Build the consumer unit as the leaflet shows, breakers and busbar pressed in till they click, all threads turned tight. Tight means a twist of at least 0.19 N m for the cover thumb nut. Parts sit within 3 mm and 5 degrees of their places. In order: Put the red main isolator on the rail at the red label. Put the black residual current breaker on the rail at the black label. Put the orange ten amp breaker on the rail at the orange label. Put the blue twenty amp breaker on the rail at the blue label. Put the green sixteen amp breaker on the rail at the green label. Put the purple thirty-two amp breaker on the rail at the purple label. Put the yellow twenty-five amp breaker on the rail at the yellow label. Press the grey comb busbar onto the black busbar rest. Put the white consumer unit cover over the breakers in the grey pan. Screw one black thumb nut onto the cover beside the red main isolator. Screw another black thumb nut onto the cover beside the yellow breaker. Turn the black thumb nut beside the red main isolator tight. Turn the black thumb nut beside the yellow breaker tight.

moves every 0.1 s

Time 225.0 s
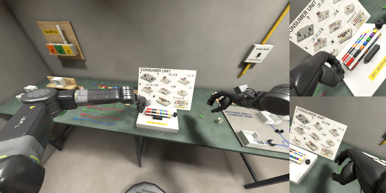C540 R584587332468594515518491598031t515524624i523570625m506570625r490540565l479539560e635552233 L493620357499600500453500412017t518470624i523437625m505439624r490457556l478458551e407561311 E510539

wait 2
L500499500500500500500t493484495i500507498m501504499
L501499500t497495499i500502500m500501500
Lt500501500i500499500m500499500
L501499500500500500500t500501500i499499500m500498500
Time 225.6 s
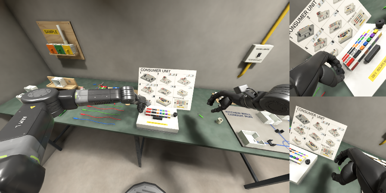C540 R584587332468594515518491598031t515524624i523570625m506570625r490540565l479539560e635552233 L493620357499600500454500411019t519472624i524436625m505439624r490457556l478458551e407561311 E510539

Lt499501500i500498500m500498500
Lt499501500i500497500m500497500
Lt499502499i500497500m500496500
Lt499502499m500497500
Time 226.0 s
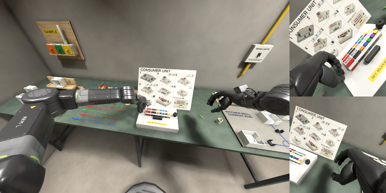C540 R584587332468594514518491598031t515524624i523570625m506570625r490540565l479539560e635552233 L493620357499600500454500411025t519474624i524433625m505435624r490457556l478458551e407561311 E510539

hold
L499492499m500499500r500500501l500500501
L499480499t498500500i500499500m500498500r500502504l501502503
L496468499500500499500i500498500m501498501r500501503l501502506
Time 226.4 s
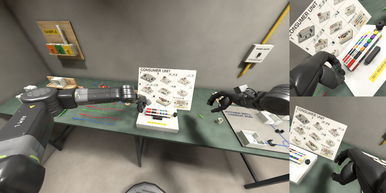C540 R584587332468594514518491598031t515524624i523570625m506570625r490540565l479539560e635552233 L493617357499600500454500411028t518476624i523432625m505433624r490458557l478458552e407559311 E510539

L492460498500500498500t498501501m501498501r500502506l500501503
L478460497500500495500l501502503e475483486
L462463496501500491500m500499500r500500504l501502503e458487473
L448469496501500487500t499500500r500500502l501501503e446494460
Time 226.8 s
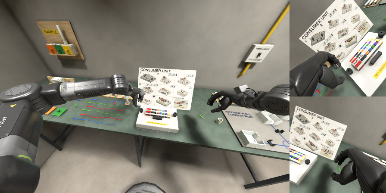C540 R584588332468594514518491598031t515524624i523570625m506570625r490540565l479539560e635552233 L486602357505600501454503411031t516477625i523431625m506431625r490460563l479461557e397553306 E510539

L441472495501500485500r500500502e444499451
L440474495501500485500r500500502
L443476495501500486500l500500501
L451479495501500488500
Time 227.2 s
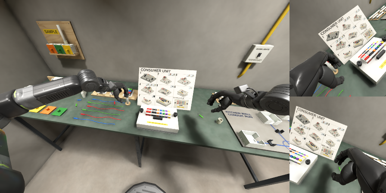C540 R584587332468594515518491598031t515524624i523570625m506570625r490540565l479539560e636552233 L464592355524597503456513411031t515477624i523431625m506430625r490460566l479461559e378553286 E510539

L464483496500500491500
L478489498500500494500
L490495499
L497499500
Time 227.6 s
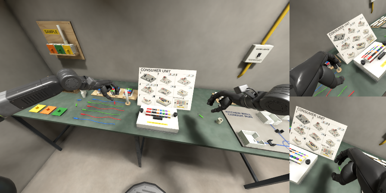C540 R584587332468594515518491598031t515524624i523570625m506570625r490540565l479539560e636552233 L454587354533594503457518411031t515477624i523431625m506430625r490460566l479461560e372554276 E510539

hold
hold
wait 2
L501499500
L501500501
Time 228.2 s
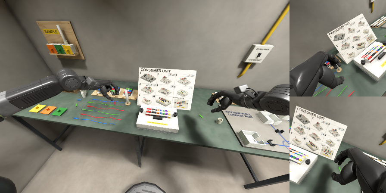C540 R584587332468594515518491598031t515524624i523570625m506570625r490540565l479539560e636552233 L454587354533594503457518411031t515477624i523431625m506430625r490460566l479461560e372554276 E510539

hold
hold
hold
R493486502500495497500
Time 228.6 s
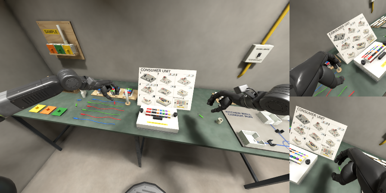C540 R584587332468594514518491598031t515524624i523570625m506570625r490540565l479539560e635552233 L454588355533594503457518411031t515477624i523431625m506430625r490460566l479461560e372554277 E510539

R484475506501490494500
R469476514502485491500
R458490519502482490500
R454502521501479490500
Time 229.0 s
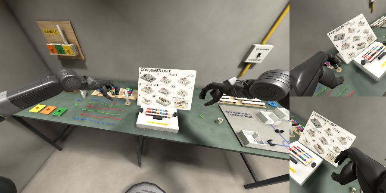C540 R571580337477597511495488599031t515524624i523570625m506570625r490540565l479539560e633549244 L454588355533594503457518411031t515477624i523431625m506430625r490460566l479461560e372554277 E510539

R457510519501478490500e485496540 L500499500
R462517516501478491500
R466522514501478491500
R469529513500477491500
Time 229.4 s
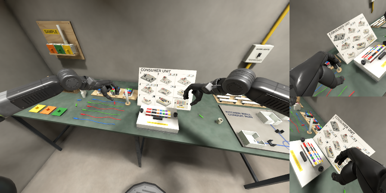C540 R557588344488599505464490593031t515524624i523570625m506570625r490540565l479539560e626549259 L454588355533594503457518411031t515477624i523431625m506430625r490460566l479461560e372554277 E510539

R473535511499477492500
R478543509498478492500
R483549507498480492500e484516522
R489545504499484494500e488515515
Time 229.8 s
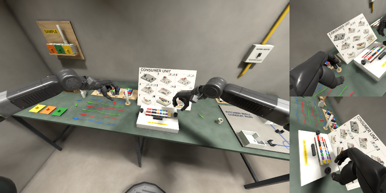C540 R549606347498600500438498579031t515524624i523570625m506570625r490540565l479539560e619555270 L454588354533594503457518411031t515477624i523431625m506430625r490460566l479461560e372554276 E510539

R496535501500489496500
R499526499500494498500
R501522498
R501518499
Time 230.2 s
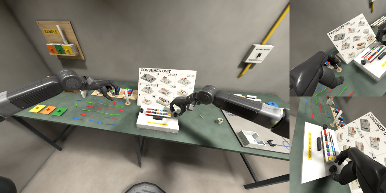C540 R548616348501600500432500574031t515524624i523570625m506570625r490540565l479539560e617560273 L454588354533594503457518411031t515477624i523431625m506430625r490460566l479461560e372554276 E510539

R501515499
R500509499
hold
hold
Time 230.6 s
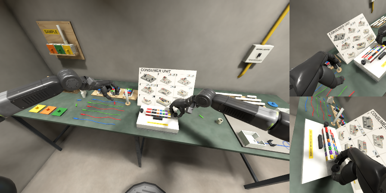C540 R548620348500600500433500574031t515524624i523570625m506570625r490540565l479539560e617562273 L454588355533594503457518411031t515477624i523431625m506430625r490460566l479461560e372554276 E510539

hold
hold
hold
R501498499
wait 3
R501499498t500503500i500498500m500498500
R501499498500501500500t500505500i500495500m500495500
hold
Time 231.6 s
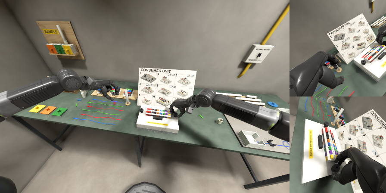C540 R548620347500600500433500574026t515527624i523568625m506568625r490540565l479539560e617562272 L454588355533594503457518411031t515477624i523431625m506430625r490460566l479461560e372554276 E510539

R501500499500501500500t500504500i500495500m500495500
R501499499500502500500t501500500i500495500m500495500
R501499499500503500500t501508498i500496499m500497499l500500499
R501499499500505500500t502518494i499493497m499494496r500500497l501500497
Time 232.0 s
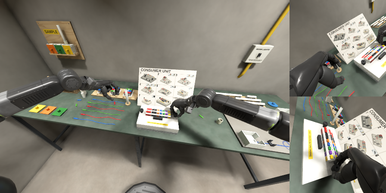C540 R548620348500600500435500576021t515528624i524564626m507564626r490540565l479539559e617562272 L454588355533594503457518411031t515477624i523431625m506430625r490460566l479461560e372554276 E510539

R501499499500507500500t502525491i498490496m499490495
R501499499501512500500t502523492r500500497l501501497
R500499499501517500500i498489496r500500497l501500497
R501499500501520500500l500500498e499496502
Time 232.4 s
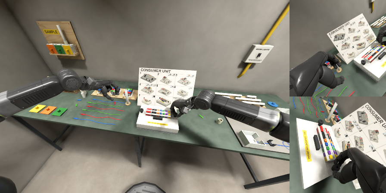C540 R548620347500600500447500585018t513531624i524563625m506564624r491540562l479540556e617562272 L454588355533594503457518411031t515477624i523431625m506430625r490460566l479461560e372554277 E510539

R501499500500521500500t504522493i498489497m500490496r499500497l500500498
R502498500500521500500t506522492r499500497l500500498
R502498500500521500500
R502499500500522500500t509522493m499489496r500501498l500501498
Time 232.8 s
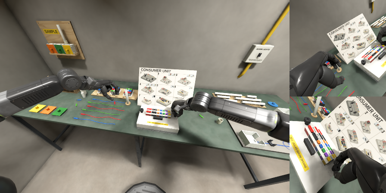C540 R548620347500600500472500596017t509531623i524562625m506564625r490540558l479539553e616561274 L454588354533594503457518411031t515477624i523431625m506430625r490460566l479461560e372554277 E510539

R503499500500521500500
R503499500500517500500t512522492i498492497
R504499500500512500500t514522492m500488495r500501499l500501499
R501499499500496500500
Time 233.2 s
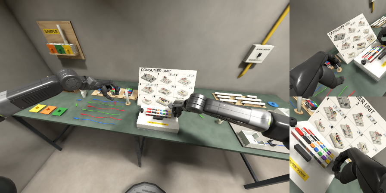C540 R548620347500600500492500600016t507532623i524561624m506564625r490541557l478541552e614563276 L455588354533594503457518411031t515477624i523431625m506430625r490460566l479461560e373554277 E510539

Rt516522492r500502499l500501499
hold
hold
Rt516522492i498491497
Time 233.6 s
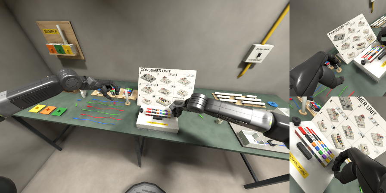C540 R548620347500600500486500599016t509532623i524562625m507564625r490543556l478542551e615562275 L454588354533594503457518411031t515477624i523431625m506430625r490460566l479461560e372554276 E510539

Rt510514496i498494498m499492497
Rt502502500i500499500m500499500
Rt499499500i500501500m500501500
Rt500499500i500502500m500501500
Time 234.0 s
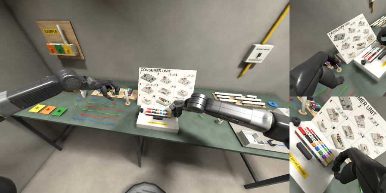C540 R548620347500600500487500599020t508530623i525563625m507566625r490543556l478542551e615562275 L454588354533594503457518411031t515477624i523431625m506430625r490460566l479461560e372554276 E510539

Rt501499500i500503500m500502500
Rt501498500i500503500m500502500
Rt503492500i500508500m500507500r500498502l500499502
Rt505489501i499510501m500508500r500499504l500499503
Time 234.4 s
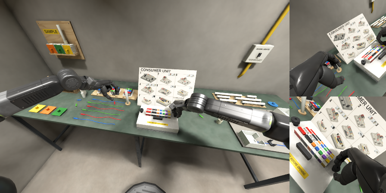C540 R548620347500600500487500599027t509526624i525567625m507569625r490542556l478541551e615562275 L454588354533594503457518411031t515477624i523431625m506430625r490460566l479461560e372554276 E510539

Rt505492501r500497505l501498506
Rr500499506l500499504
Rt502499500i500501500l500500502
Rr500501503l500500502
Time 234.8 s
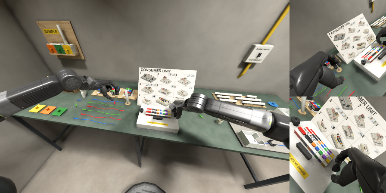C540 R548620347500600500487500599042t514519624i524575626m507575625r490540563l478540556e615562275 L454588354533594503457518411031t515477624i523431625m506430625r490460566l479461560e372554276 E510539

Rr500500502
Rr500500502
Rl501500501
Rl501500501
R501494499
R501483499l500499501
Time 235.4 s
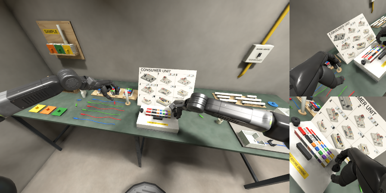C540 R548619347500600500487500599042t515519624i524575626m507575625r490540566l479540559e615562275 L454588354533594503457518411031t515477624i523431625m506430625r490460566l479461560e372554276 E510539

R502470498
R506461496501500502500l500500501
R516460492502500504500e517481482
R531463485503500508500
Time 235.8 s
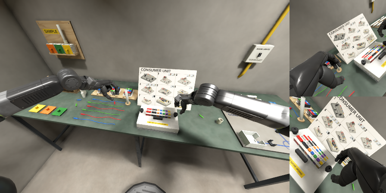C540 R552604346496600502487498599042t515519624i524575626m507575625r490540566l479539560e618556272 L454588354533594503457518411031t515477624i523431625m506430625r490460566l479461560e372553276 E510539

R545467479505500511500
R553471475506500513500
R554474474506500513500
R552476476505500513500
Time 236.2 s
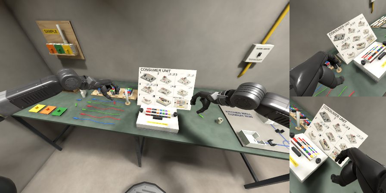C540 R570593337480597510488488599042t515519624i524575626m507575625r490540566l479539560e631555249 L454587354533594503457518411031t515477624i523431625m506430625r490460566l479461560e372554277 E510539

R546478479505500512500
R536482484504500509500
R523488489502500506500
R511494495501500503500
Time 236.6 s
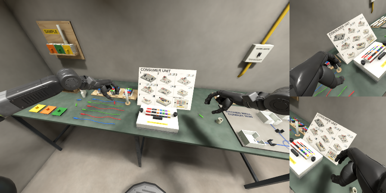C540 R583587331469594514490482598042t515519624i524575626m507575625r490540566l479539560e636554232 L454587354533594503457518411031t515477624i523431625m506430625r490460566l479461560e372554277 E510539

hold
hold
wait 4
R499500500
hold
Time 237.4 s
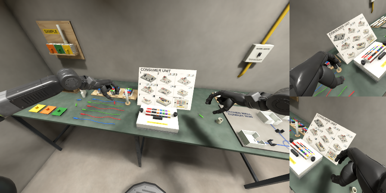C540 R583587331468594514490482598042t515519624i524575626m507575625r490540566l479539560e636554230 L454587354533594503457518411031t515477624i523431625m506430625r490460566l479461560e372554277 E510539

hold
R500500500
hold
hold
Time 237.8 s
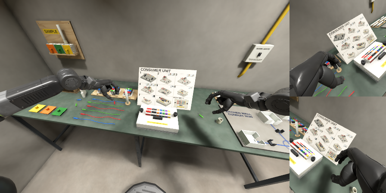C540 R583587331468594514490482598042t515519624i524575626m507575625r490540566l479539560e636554231 L454587354533594503457518411031t515477624i523431625m506430625r490460566l479461560e372554277 E510539

hold
hold
hold
hold
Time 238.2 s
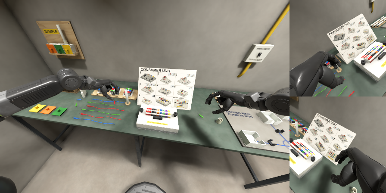C540 R583587331468594514490482598042t515519624i524575626m507575625r490540566l479539560e636554231 L454587354533594503457518411031t515477624i523431625m506430625r490460566l479461560e372554277 E510539

done
